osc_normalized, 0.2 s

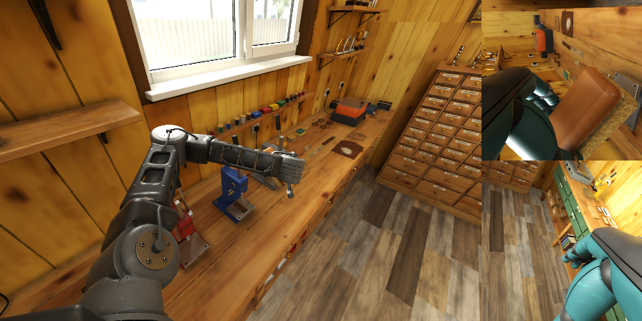R 529 38 627, 0 0 -100, 100 0 0, 96, tips 15 -12 123, 21 106 124, 4 106 125, -13 107 122. L 423 651 385, -34 73 -59, -92 -39 4, 49, tips 18 -14 124, 20 -79 126, 4 -78 126, -13 -77 121. Base. Head 80 37. Camera 175 86 863, 14 79 -60, 98 -17 0

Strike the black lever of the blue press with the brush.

[0.000, 0.000, 0.000, 0.000, 0.000, 0.000, -1.00, 0.000, 0.000, 0.000, 0.000, 0.000, 0.000, 0.000, 0.000, 0.000, 0.000, 0.000, 0.000, 0.055, -0.040, -0.248, -0.142, -0.064, -0.151, 0.29, 0.000, 0.000, 0.000, 0.000, 0.000, 0.000, 0.000, 0.000, 0.000, 0.000, 0.000, 0.000, 0.000, 0.000, 0.000, 0.000, 0.000]
